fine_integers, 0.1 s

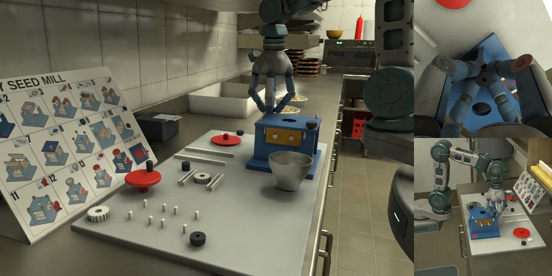R 479 -214 1003, 0 0 -100, -99 -10 0, 21, tips 0 -18 157, 20 0 157, 0 22 156, -20 0 156. Base. Camera 308 717 1199, 35 -89 -30, -93 -37 1
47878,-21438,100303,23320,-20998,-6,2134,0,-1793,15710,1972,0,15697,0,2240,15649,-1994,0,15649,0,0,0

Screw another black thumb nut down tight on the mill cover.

47927,-21413,100192,23388,-20928,-2,2530,0,-2100,15710,2276,0,15700,0,2550,15650,-2300,0,15650,18,-2,1
